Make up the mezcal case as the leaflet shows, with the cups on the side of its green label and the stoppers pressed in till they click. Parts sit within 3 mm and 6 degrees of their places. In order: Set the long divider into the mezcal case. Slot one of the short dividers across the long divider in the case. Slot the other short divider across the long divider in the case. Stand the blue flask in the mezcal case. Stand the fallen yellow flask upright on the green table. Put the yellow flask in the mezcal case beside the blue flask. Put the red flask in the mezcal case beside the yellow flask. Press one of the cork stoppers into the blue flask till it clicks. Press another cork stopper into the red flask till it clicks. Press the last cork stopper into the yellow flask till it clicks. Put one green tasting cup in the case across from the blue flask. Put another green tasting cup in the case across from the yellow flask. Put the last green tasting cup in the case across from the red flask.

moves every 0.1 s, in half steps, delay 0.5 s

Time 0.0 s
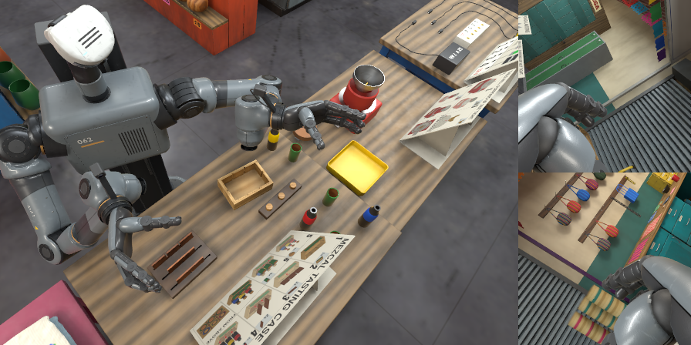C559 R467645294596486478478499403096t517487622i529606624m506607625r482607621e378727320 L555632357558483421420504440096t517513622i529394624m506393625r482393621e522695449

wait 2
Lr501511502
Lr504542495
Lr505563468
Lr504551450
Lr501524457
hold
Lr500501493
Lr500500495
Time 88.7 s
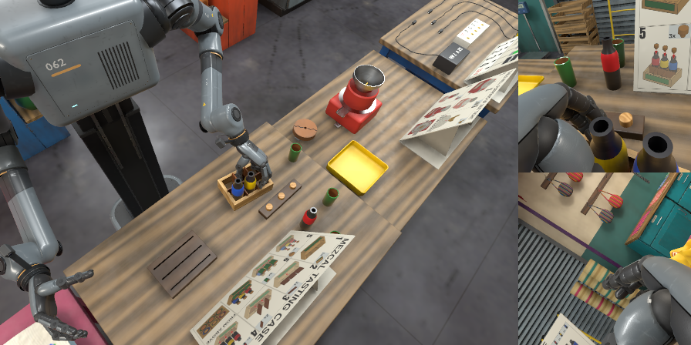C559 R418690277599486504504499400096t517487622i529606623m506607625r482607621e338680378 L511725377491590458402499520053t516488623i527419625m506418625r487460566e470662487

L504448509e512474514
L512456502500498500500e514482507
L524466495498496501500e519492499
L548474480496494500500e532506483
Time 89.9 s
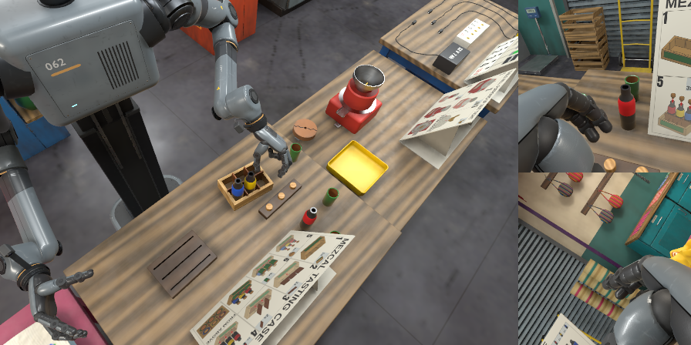C559 R418690277599486504504499400096t517487622i529606623m506607625r482607621e338680378 L527704373494589455401500513053t516488623i527419625m506418625r487460567e482657486

L550510473497492499500
L525504488
hold
hold
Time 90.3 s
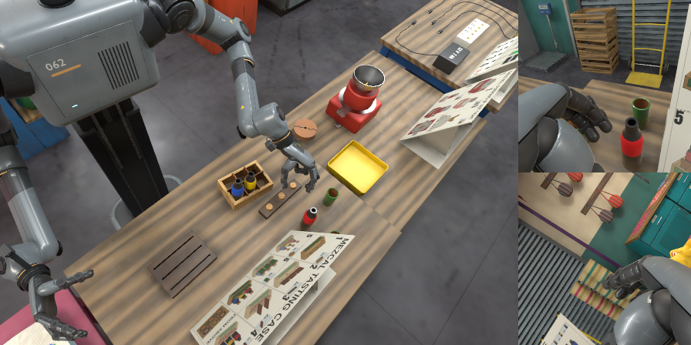C559 R418690277599486504504499400096t517487622i529606623m506607625r482607621e338680378 L548706362498587451400500504053t516488623i527419625m506418625r487460567e493664472

hold
L500502500
hold
L500514496
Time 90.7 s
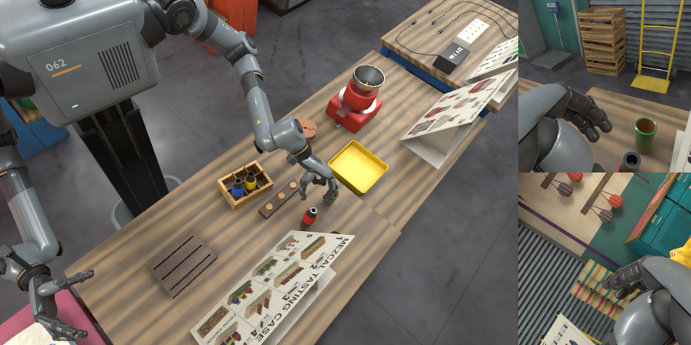C559 R419690277599486504504499400096t517487622i529606623m506607625r482607621e338680378 L560708356500586450400500499053t516488623i527419625m506418625r487460567e497667463

L499534487
L497550482e494516479
L498556479
L499552481
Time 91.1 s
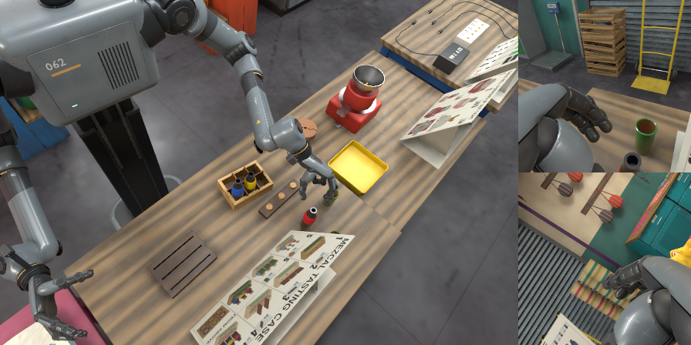C559 R418690277599486504504499400096t517487622i529606623m506607625r482607621e338680378 L560708356500586450400500499053t516488623i527419625m506418625r487460567e497667463

L500546485
L499538487
L500530489
L500520494
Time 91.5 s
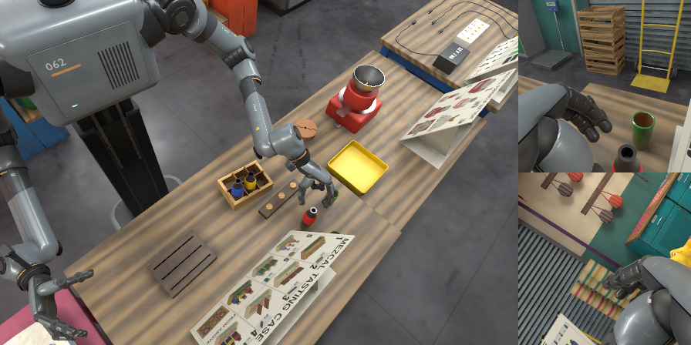C559 R418690277599486504504499400096t517487622i529606623m506607625r482607621e338680378 L559714353500586450400500499053t516488623i527419625m506418625r487460567e496669460

L498510496
hold
hold
hold
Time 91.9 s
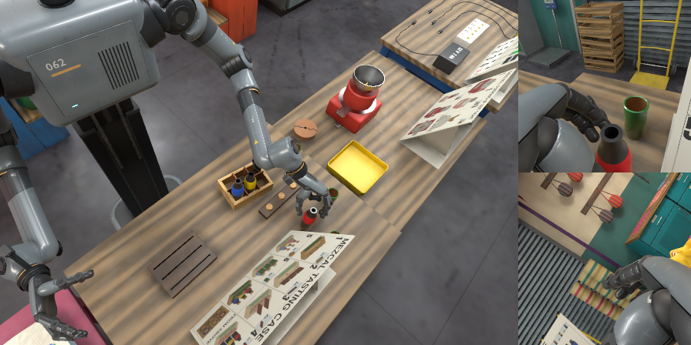C559 R418690277599486504504499400096t517487622i529606623m506607625r482607621e338680378 L559724350500586450400500499053t516488623i527419625m506418625r487460567e494673455

Lt500494500i499505500m500506500
Lt500488500i499511500m500512500
Lt500488500i499512500m500513500
Lt500489500i499513500m500513500
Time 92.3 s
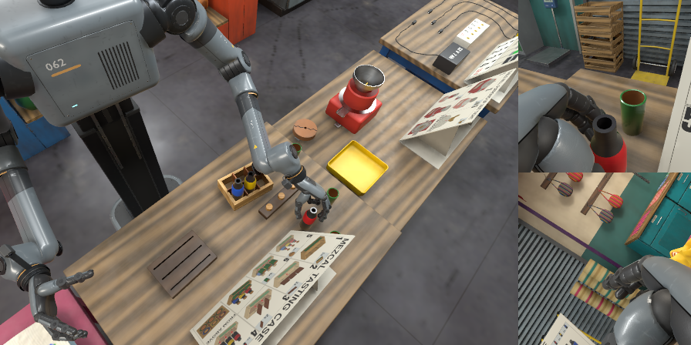C559 R418690277599486504504499400096t517487622i529606623m506607625r482607621e338680378 L559727349500586450400500499053t516488623i527419625m506418625r487460567e493674453

Lt500503500i499506500m500501499
Lt501492498i500503499m500504498r500500499
L500500500t502480495i500506497m500508496r500500497
Lt503475494i499508497m500510497
L500490500t502482496i499508498m500508497r500500497
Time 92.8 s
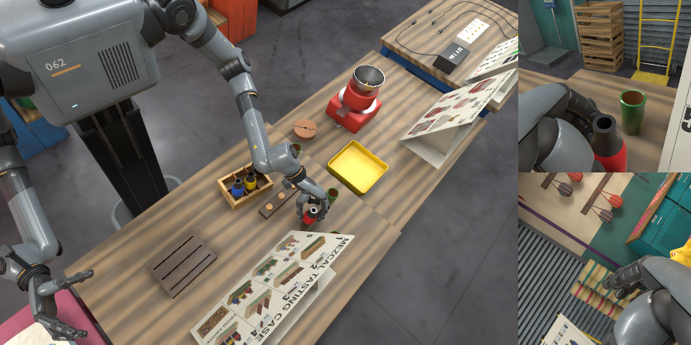C559 R418690277599486504504499400096t517487622i529606623m506607625r482607621e338680378 L559727349500586450400500499034t516479624i526428625m506428625r487460567e493674453

L499476503t502481496i499510498m500510497r500500497
L491466510498502501500r500500497e507486523
L479466522498504501500t502480495r500500497e502484538
L462464535499506498500t502477494i499512497m500512496r500500497e491482553
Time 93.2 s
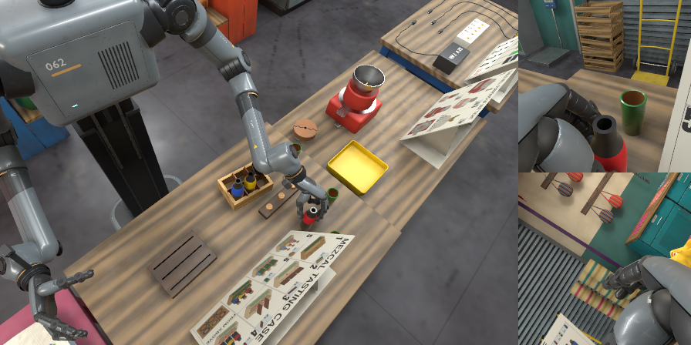C559 R418690277599486504504499400096t517487622i529606623m506607625r482607621e338680378 L559727349500586450400500499032t516479623i526431625m506431625r487460565e493674453

L447458550500508500500t503475493i499513497m500513496
L436458560500510500500t503474492m500513495r500499498
L431460565500510500500
L430466567500510500500r500499499e465454583
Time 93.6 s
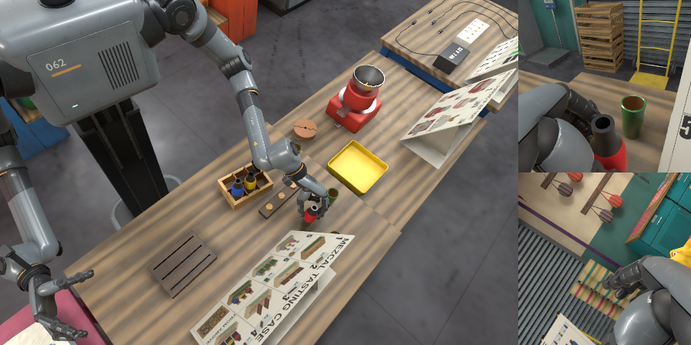C559 R418690277599486504504499400096t517487622i529606623m506607625r482607621e338680378 L559723350500586449400500500031t516478623i526431625m506431625r487460561e494673455

L428472568500512500500e460448581
L428480568500512500500r500499499e451448576
L429486565500510500500e444448568
L436490556500508500500e446454554
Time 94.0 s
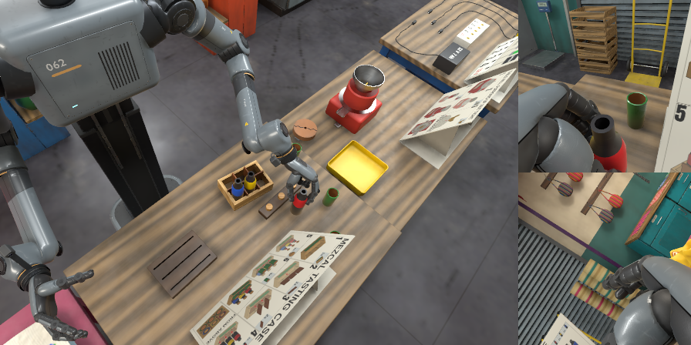C559 R419690277599486504504499400096t517487622i529606623m506607625r482607621e338680378 L548715359498586449400500505030t516478623i526431625m506431625r487460558e490668469

L450494542500506500500
L469498525500504500500
hold
hold
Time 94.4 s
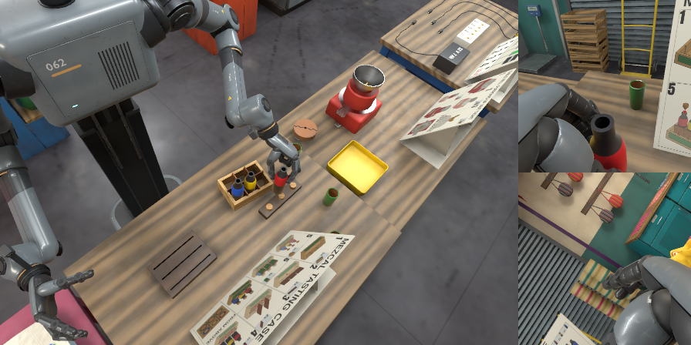C559 R419690277599486504504499400096t517487622i529606623m506607625r482607621e338680378 L532709374494586450401500513030t516477623i526431625m506431625r487458557e481658487

hold
hold
hold
L499500503
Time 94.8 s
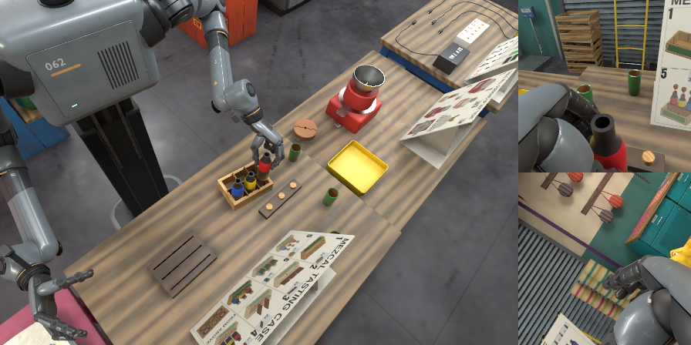C559 R418690277599486504504499400096t517487622i529606623m506607625r482607621e338680378 L521707383492586450402501518030t516477623i526431625m506431625r487458557e470650495

L499500503
hold
hold
L497510497504500500500
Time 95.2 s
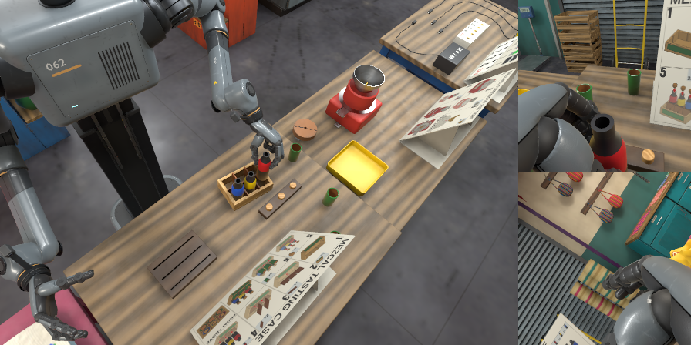C559 R419690277599486504504499400096t517487622i529606623m506607625r482607621e338680378 L521708383491586450402500518030t516477623i526431625m506431625r487458557e470650496

L495522493508500499500
L498528494506500498500
L499528498
L500532500
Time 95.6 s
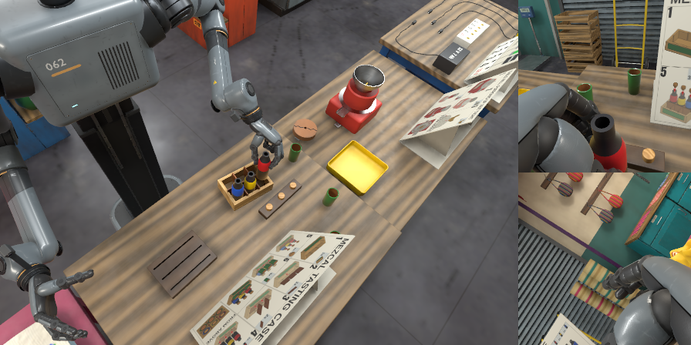C559 R418690277599486504504499400096t517487622i529606623m506607625r482607621e338680378 L521708384491586450402500518030t516477623i526431625m506431625r487458557e470650496

L500540500e494516491
L500544500
L500542500
L500530500
